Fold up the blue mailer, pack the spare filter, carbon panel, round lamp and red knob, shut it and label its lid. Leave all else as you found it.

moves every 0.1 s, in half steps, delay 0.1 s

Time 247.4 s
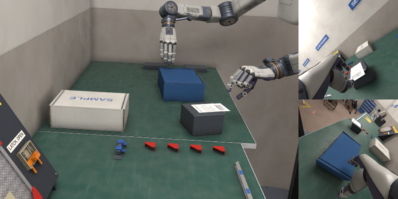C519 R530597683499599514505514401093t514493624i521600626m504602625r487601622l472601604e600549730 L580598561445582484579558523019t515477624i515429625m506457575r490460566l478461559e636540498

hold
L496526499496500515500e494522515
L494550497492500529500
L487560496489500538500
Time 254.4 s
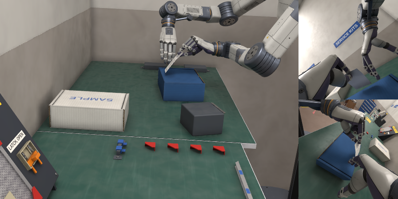C519 R530597683499599514505514401093t514493624i521600626m504602625r487601622l472601604e600549730 L539585653418557494557582504000t515458623i517449625m506456563r490457556l478459551e603571574

hold
hold
L500502500
Lt503485495m500499500
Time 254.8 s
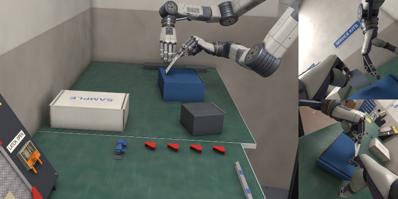C519 R530597683499599514505514401093t514493624i521600626m504602625r487601622l472601604e600549730 L539586653418557494557582504000t515458623i517449625m506456563r490457556l478459551e603571574

hold
hold
R502500498500502500500 L504512500
R505500495 L508524499
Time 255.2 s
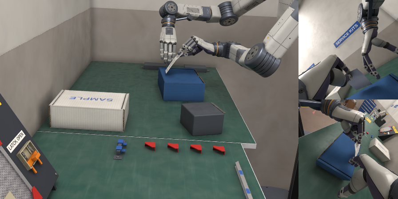C519 R530597683499599514505514401093t514493624i521600626m504602625r487601622l472601604e600549730 L539586652418557494557582505000t515458623i517449625m506455563r490457556l478459551e604571574

R507500495 L516530500
R511500491 L522532501
R512500480 L527536503
R514502470 L529540502
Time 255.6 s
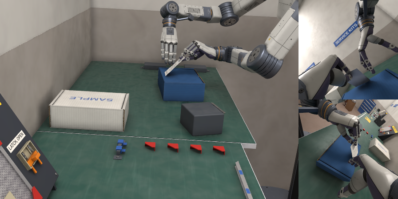C519 R531597682500599514504514401093t514493624i521600626m504602625r487601622l472601604e601550730 L543592652418557494557582505000t515458623i517449625m506455563r490457556l478459551e607573574

R515506456 L524538501
R515508446 L520536501500500496500e511506505
R513512440 L512530500502500484500e506502499
R507518443 L502524500502500469500e503502494
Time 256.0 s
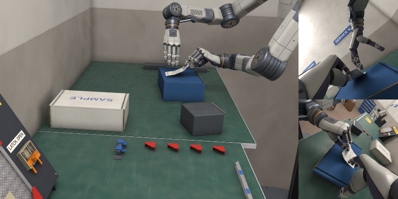C519 R534598672500599514504514401093t514493624i521600626m504602625r487601622l472601604e601553726 L548600653419559494558581504000t515458623i517449625m506455563r490457556l478459551e610575575

R503524461 L496518499503500461500t504485494e503502492
R501528480 L496512500503500463500e499500494
R501530494 L498506502503500477500
R502528500 L500502502501500492500
